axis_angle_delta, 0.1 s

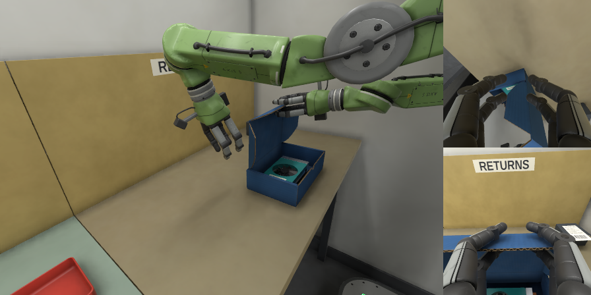R 499 -19 1036, 98 0 -19, 0 -100 -1, 30, tips 18 -24 146, 18 23 146, -18 23 146, -18 -22 146. L 531 232 979, -14 -31 -94, 91 -41 0, 34, tips 19 25 147, 18 -25 146, -18 -26 146, -18 25 147. Base. Camera 212 627 1207, 59 -69 -41, -78 -63 -7

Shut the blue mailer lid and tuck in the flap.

right position: -1.7 0.2 0.9; rotation: -0.04 1.00 0.04 11.6; gripper: 3.1; thumb: 0.0 0.0 0.0; index: 0.0 0.1 0.0; middle: 0.0 0.1 0.0; ring: 0.0 -0.1 0.0
left position: 0.0 0.0 0.0; gripper: 3.4; thumb: 0.0 0.0 0.0; index: 0.0 0.0 0.0; middle: 0.0 0.0 0.0; ring: 0.0 0.0 0.0
base: 0.0 0.0 0.0
